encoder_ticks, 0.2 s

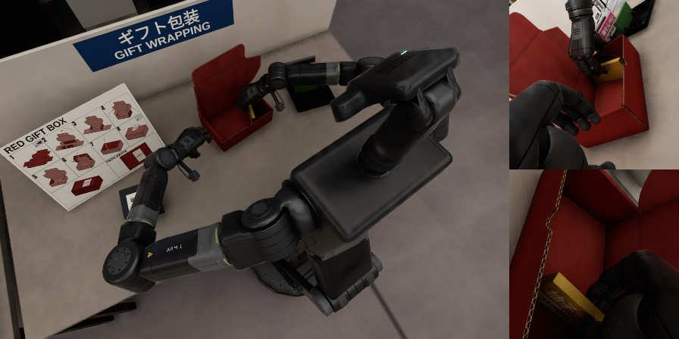R joints 54 30 -75 85 57 -46 -23, 517 -69 836, 24 -14 -96, 33 94 -5, 11, tips 15 31 125, 21 57 126, 4 57 126, -12 57 122, -28 53 109. L joints 44 63 -66 103 108 -33 -58, 428 193 905, 18 -24 -95, -33 90 -29, 45, tips 15 -17 124, 21 -77 125, 4 -77 125, -13 -78 122, -27 -79 109. Torso joints 368. Base. Camera -60 317 1818, 31 -23 -92, -57 -82 1
2665,2392,1194,3011,2700,1525,1787,11,15,31,125,21,57,126,4,57,126,-12,57,122,-28,53,109,2553,2767,1295,3225,3274,1670,1390,45,15,-17,124,21,-77,125,4,-77,125,-13,-78,122,-27,-79,109,368,0,0,2048

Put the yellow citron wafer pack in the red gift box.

2664,2392,1194,3011,2700,1525,1787,17,15,28,125,21,62,126,4,62,126,-12,62,122,-28,58,109,2553,2767,1295,3225,3274,1670,1390,46,15,-16,124,21,-77,125,4,-78,125,-13,-78,122,-28,-79,109,368,0,0,2048
